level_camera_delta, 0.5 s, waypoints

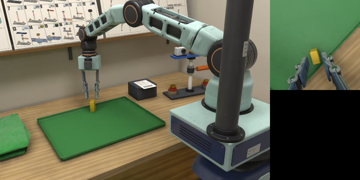R -218 478 1183, -1 99 -11, -100 -1 3, 34. Base. Camera 568, -1 36 93, 100 2 0

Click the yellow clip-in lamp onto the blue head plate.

R500538500500499500500 B500500500
